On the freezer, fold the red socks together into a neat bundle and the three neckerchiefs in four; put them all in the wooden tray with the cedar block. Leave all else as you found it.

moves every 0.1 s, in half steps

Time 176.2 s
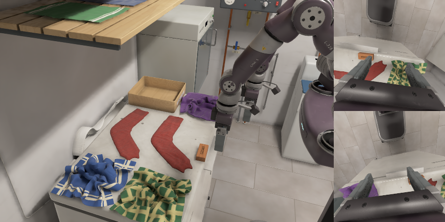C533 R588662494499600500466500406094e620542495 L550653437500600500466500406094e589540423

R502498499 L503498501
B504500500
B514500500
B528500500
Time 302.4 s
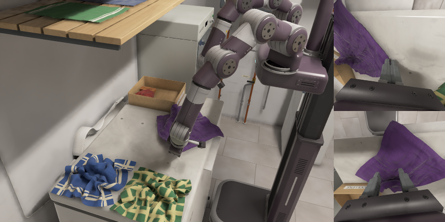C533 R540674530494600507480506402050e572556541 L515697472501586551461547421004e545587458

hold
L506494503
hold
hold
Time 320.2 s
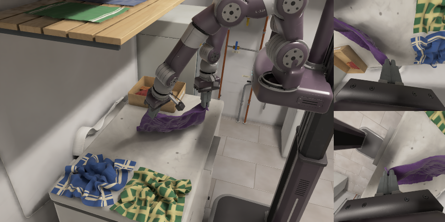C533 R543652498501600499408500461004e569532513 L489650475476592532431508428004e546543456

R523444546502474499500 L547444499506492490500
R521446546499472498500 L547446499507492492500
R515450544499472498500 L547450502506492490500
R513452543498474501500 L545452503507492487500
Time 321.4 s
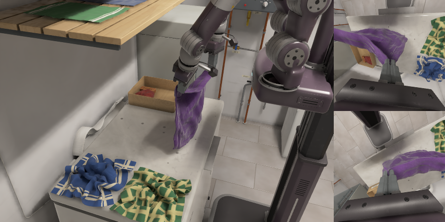C533 R550623524498600495443494418004e588507535 L516622475491591540453532418004e565516454

R502472529499478503500e520486519 L537470505505492488500e513470499
R501474527499480503500e509494509 L535474506506492490500e513474499
R499476523499482503500e517490514 L533476507504494491500e513476499
R498480522497482504500e511498508 L529478507504494491500e512478500
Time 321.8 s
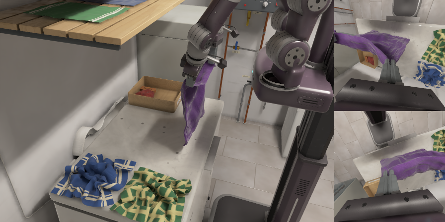C533 R550618530497600493457493410004e592504539 L524617476495590543460538416004e569510454

R498482522498484501500e507498508 L528480505504494491500e512482500
R499482519498486501500 L525484504502494492500e512486500
Re506498506 L516490505e507492501
R502496504501496502500
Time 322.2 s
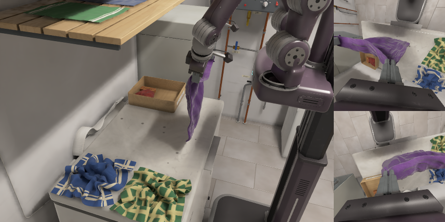C533 R549615534497600492465491407004e594503542 L528614477498590544466541416004e572507454

hold
R502498499
hold
hold
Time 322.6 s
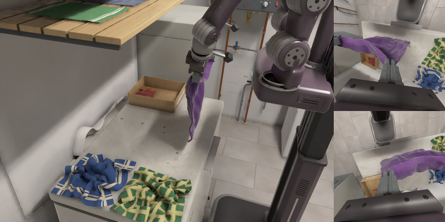C533 R549615534497600492466492406004e594503542 L528614477499590545466541416004e571507454

hold
hold
hold
hold
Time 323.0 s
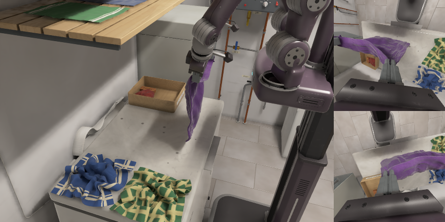C533 R549615534497600492466492406004e594503542 L528614477499590545466541416004e571507454

hold
hold
hold
hold
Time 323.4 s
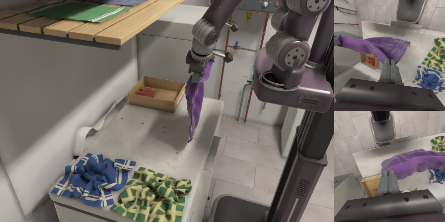C533 R549615534497600492466492406004e594503542 L528614477499590545466541416004e571507454

hold
hold
hold
hold
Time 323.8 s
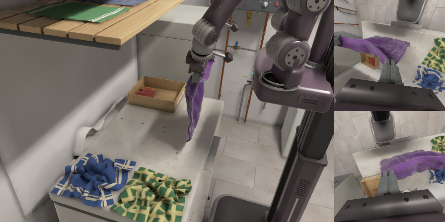C533 R549615534497600492466492406004e594503542 L528614477499590545466541416004e571507454

hold
hold
hold
hold
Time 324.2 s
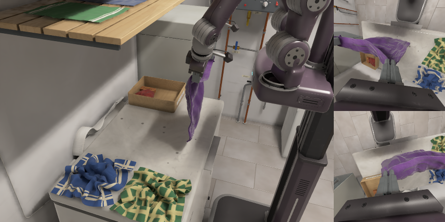C533 R549615534497600492466492406004e594503542 L528614477499590545466541416004e571507454

hold
R516502491e517508498 L515500490e511506496
R527508483 L525504479501500497500e514504492
R533508477e511504496 L531506474e504496491
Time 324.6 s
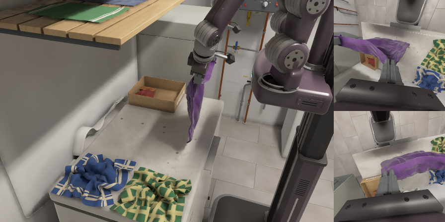C533 R551616532497600492466492406004e597504541 L530614475499589545466542416004e573508453

R530510476 L531506474499502498500e496492489
R527516478 L526512477498502496500e494498489
R523516480 L522516478e493504488
R521518484497500499500 L519518480498502496500
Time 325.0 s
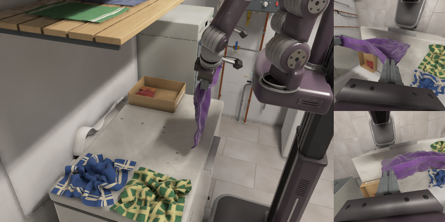C533 R557619527497600492466492406004e597504538 L536617469501590545466542416004e572507451

R517522486 L517520481497502495500
R512524489 L512522484
R506526490 L506524490500500496500
R499532494 L497530495
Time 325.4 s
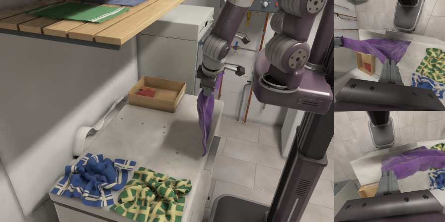C533 R559625524497600491466491406004e593506536 L538622466505590544467543416004e568510449

R490534499 L490534499
R484534504 L486534503
R482532508501500502500 L483532507499500503500
R478530510502500504500 L478530510500498504500
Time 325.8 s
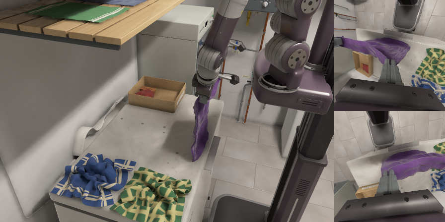C533 R556633524497600492466491407004e585511535 L535630466505590544467543416004e560515447

R476528511500498504500 L475526512501498506500
R472524511500498504500 L472524511
R470524512503500505500 L470524512500498504500
R468524513 L468524513501498506500
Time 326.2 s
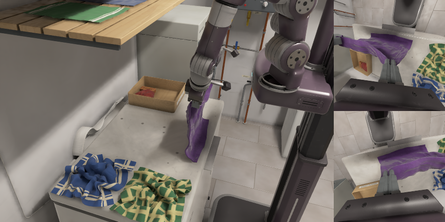C533 R549639526495600493466491406004e578517535 L528636469502590544466542416004e554521448

R468524513500500504500 L468524513
R472524511500500504500 L473524513503500505500
R475524512501500506500 L475522512503498505500
R476524511 L478522510501498506500
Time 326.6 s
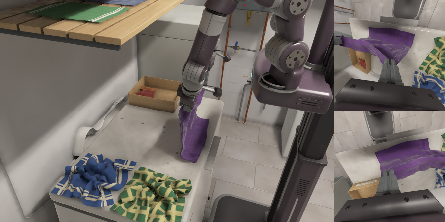C533 R542645529492599493466491406004e572523536 L521642471499589546465543416004e548527449

R478522510503498505500 L478522510501498506500
R480520509503500505500 L480522509
R480522509501500506500 L480520509502498504500
R482522508 L482520508503498505500
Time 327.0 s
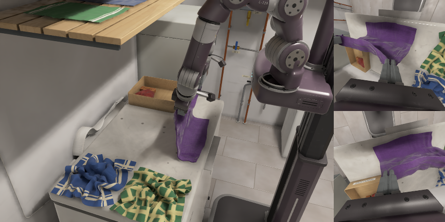C533 R537651531489599495466491406004e567528537 L516648473496588547465542417004e544532449

R482518508500500504500 L484518509
R486516508501500506500 L484516509500500504500
R488514507 L488514507500500504500
L495508503
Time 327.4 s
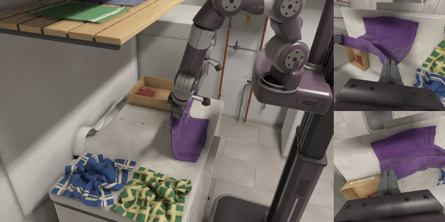C533 R533655532486599495466491406004e565532538 L512652475493588548464542417004e541537450

R498500501
hold
hold
hold
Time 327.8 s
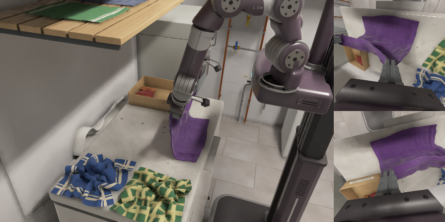C533 R533655532486599495466491406004e565532538 L511652475493588548464542417004e541537450

hold
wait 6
R503504501e502508499 L503504501e496504500
R503518501e502520499 L503518501e496518500
R503532501e500534500 L504532503e496534500
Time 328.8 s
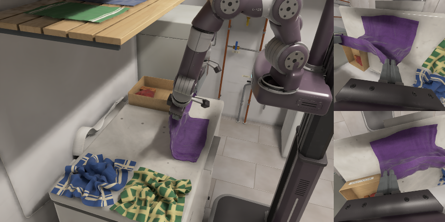C533 R533657532486599495466491406004e565535537 L512654475493588548464542417004e541539450

R503544501e497546499 L501544502e496544500
R501548502e497550499 L503548501e497548499
R501544502e500546500 L503542501e500544500
R504540503e500542500 L503540501e500542500
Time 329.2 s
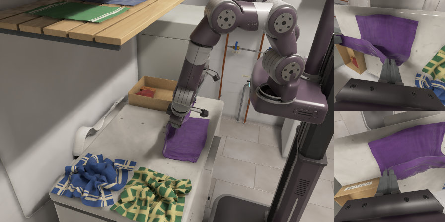C533 R533668532486599495466491406004e564545537 L511665475493588548464542417004e540549450

R504538503e500540500 L503538501e500542500
R503540501e500542500 L504540503e500542500
R503540501e502542499 L504538503e500540500
R503534501e502536499 L503534501e503536501
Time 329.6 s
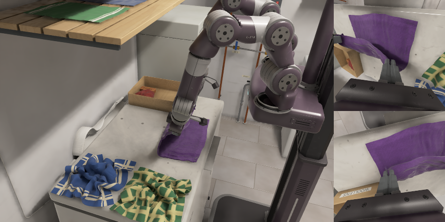C533 R533677532486599495466491406004e564554538 L512674475493588548464542417004e540558450

R501522502e504526500 L502522499e504526500
Re504512500 L503508501
hold
hold
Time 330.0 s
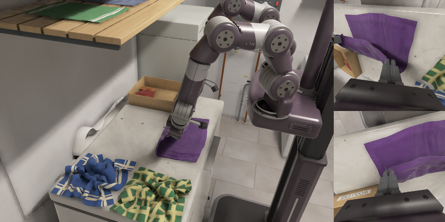C533 R533680532486599495466491406004e565557538 L512677475493588548464542417004e541562450

hold
hold
R503500501501498497500 L504500500501500497500
R505502502502498495500 L506502499502500495500
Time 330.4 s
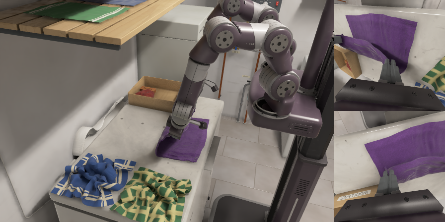C533 R533680532488599496467492406004e564558538 L512677475494588548464543417004e540562450

R507504501502498495500 L509504500503500494500
R506504503502498495500 L511506499505500493500
R509506504502498492500 L512508498504500491500
R510506501502498492500 L514510497503502489500
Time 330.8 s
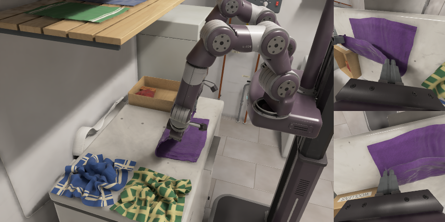C533 R534682533493600497467495406004e563559537 L514679474500586551467548418004e538564448

R512508500502496492500 L517510498505502488500
R513510502502496492500 L519512497506500490500
R514512501501498490500 L520514496506500490500
R515512498501498490500 L519514494505502488500
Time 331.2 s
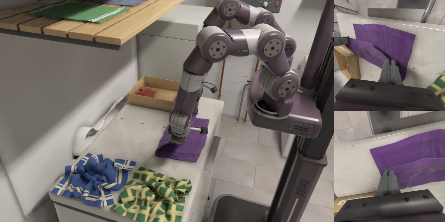C533 R537684533500600498468498405004e561561537 L517683473508584554471554421004e535568446

R515512498 L521514493505502488500
R515512498503496496500 L522516495504502491500
R518514499502496499500 L524518494505502493500
R520516498501498502500 L526518493505502493500
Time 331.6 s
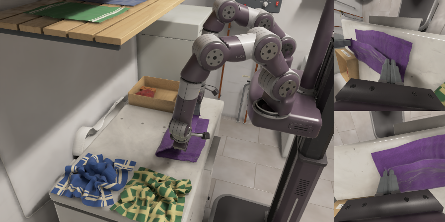C533 R540688532502600499470500404004e560563535 L522687471515581557474559424004e533573443

R521518497501498502500 L526520493503502494500
R520520496501498502500 L527520492503502494500
R520520496501498502500 L526518493503502494500
R520518496501498502500 L524518494503500494500
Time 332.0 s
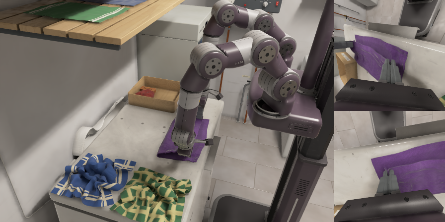C533 R544692531501600500472500404004e559566534 L527691469519578559476563426004e531578439

R519516497501498502500 L524518494503500496500
R517514498499498503500 L522514495503502496500
R511508499 L514506497
R504502500500498500500
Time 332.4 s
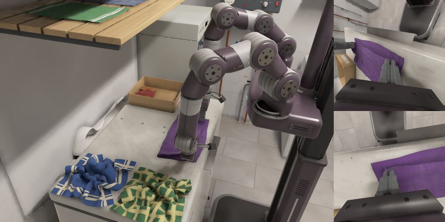C533 R546695530500600500472500404004e558569532 L531694468522577561477564427004e531582437

hold
hold
R504498503 L503500501
R507502501 L506504499
R512506498 L511506496501500502500
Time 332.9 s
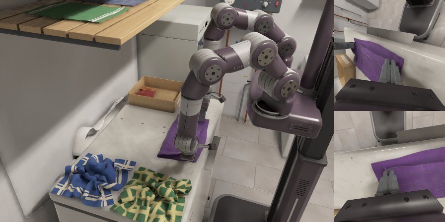C533 R546695530500600500473500404004e558569532 L531695468522577560477564427004e531582437

R514508497500500500500 L515508494
R515510498 L518510495499498503500
R515510498 L516512496
R513510499 L516512496501500502500
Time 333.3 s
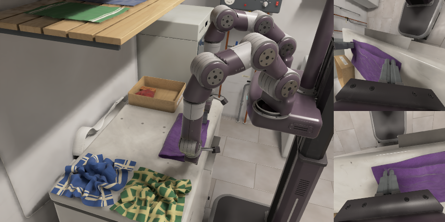C533 R549698529500600500472500404004e558571531 L534697466520577561477564427004e532584435

R513512499 L516510496
R511510499 L514508497
R507504501 L511504499
hold
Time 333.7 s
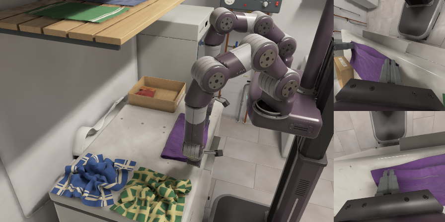C533 R551700529500600500473500404004e557573530 L536699465520577561476564427004e533586433

hold
hold
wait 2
R503500501
R503502501
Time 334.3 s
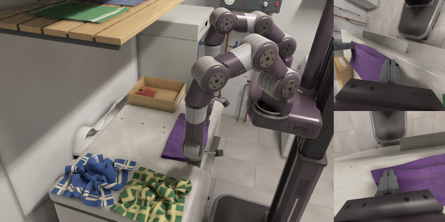C533 R551700529500600500473500404004e557573530 L536699466520577561476564427004e533586433

hold
hold
R503500501
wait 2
R501500502500500500510
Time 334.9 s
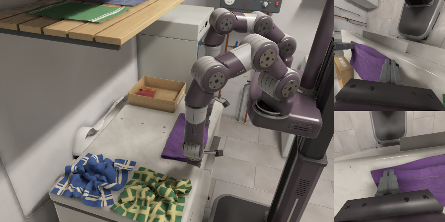C533 R551700529500600500472500404006e557573530 L536699466520577561476564427004e533586433

R503500505
R505500509500500500507
R505500509
R505498509500500500508
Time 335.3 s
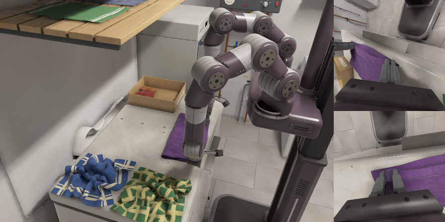C533 R551701530500600500472500404030e557574531 L536699466520577561476564427004e533586433

R506498511
R506500511500500500508
R505502509
R505500509500500500508
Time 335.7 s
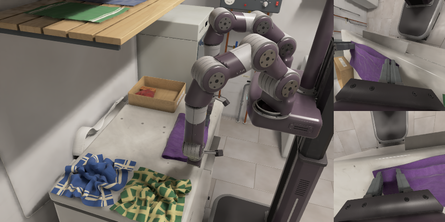C533 R552701532500600500472500404045e557574533 L536699466520577561476564427004e533586433

R505500509
R505500509
R504500507
hold
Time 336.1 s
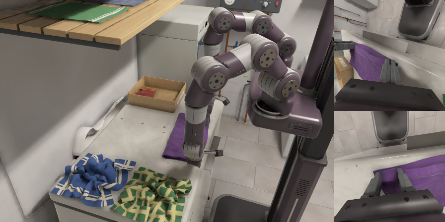C533 R552701534500600500472500404046e557574534 L536699466520577561476564427004e533586433

hold
hold
L502496504500500500509
L504494507500500500518
L505492509
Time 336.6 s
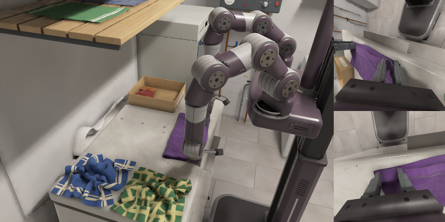C533 R552701534500600500472500404046e557574534 L537699466520576561476564427022e533586434

L504496507
L502496504
hold
L500496491
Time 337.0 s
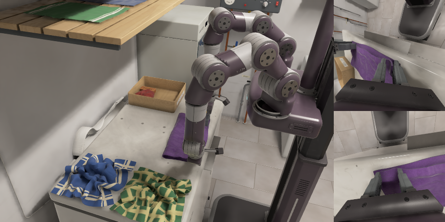C533 R552701534500600500472500404045e557574534 L537698467520577561476564427022e533585434

L496494480
R503492501 L492488473
R503484501 L492480473
R503472501 L494468476
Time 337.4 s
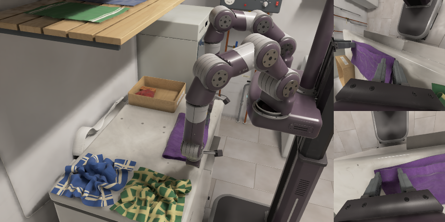C533 R552698534500600500472500404045e557572535 L535695461520577561476564427022e534583430

R503462501500500500494 L494460481498500501518
R501468502 L495462491496506505500
R503478501 L495466503491514509500
R500482500 L492468507489518513500
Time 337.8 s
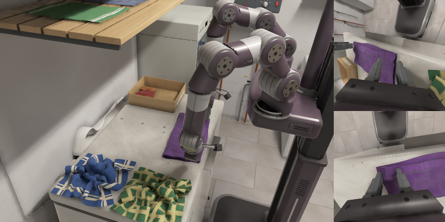C533 R552692533500600500472500404039e560566535 L533687459520580556468559426040e536574432

R498482501 L492466507489518513500
R500482500 L494466506489518513500
R500482500 L492464507490520515500
R500480500 L491464509488522516500
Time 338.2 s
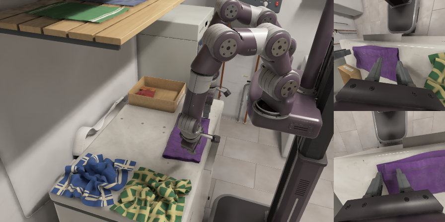C533 R552688533500600500472500404039e562562535 L530679460518587546451548427040e539564439

R500480500 L491466509486522517500
R499480498 L491470509486522517500
R499480498 L490472510488522516500
R499480498 L488476511490524515500
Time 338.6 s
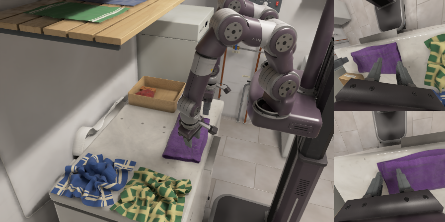C533 R551684533500600500472500404039e564558535 L528673462513593534434534433040e544555446

R498480496 L489480513492526514500
R498480496 L492480514494530510500
R498480496 L490480515496532509500
R496480497 L491482516496532509500
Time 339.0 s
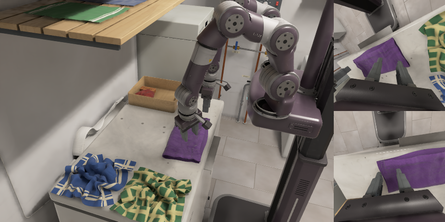C533 R550680532500600500472500404039e566555535 L525669465513596527418525449040e546551452

R498480496 L491482516496532509500
R497480495 L490482519496532509500
R496480493 L490482519496532509500
R496482493 L490484519495532507500
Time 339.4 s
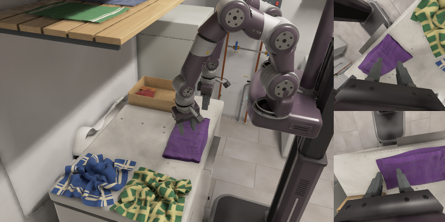C533 R549675531500600500472500404039e569552534 L522666469512597520406518471040e548549456

R496482493499502498500 L490484519495532507500
R495482491 L491486521498532508500
R497484490 L491486521498532508500
R496484489 L491488521496530509500
